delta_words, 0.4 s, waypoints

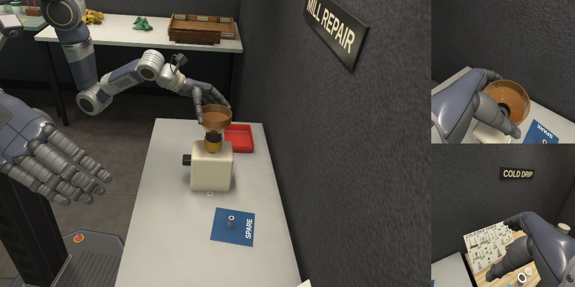R -158 298 330, 60 78 16, 58 -28 -77, 96, tips 15 -12 123, 21 106 124, 4 106 125, -13 107 122, -28 104 102. L 31 512 834, 52 71 -48, -68 0 -73, 96, tips 15 13 123, 21 -109 123, 4 -106 125, -12 -103 122, -28 -102 104. Base. Camera 800, 4 60 80, 100 -7 0

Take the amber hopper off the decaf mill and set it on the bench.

R right 0 tipaway 0 L near 1 tipaway 0 close 12t503434497i499536506m500522501r500510502l500502501 B500500500
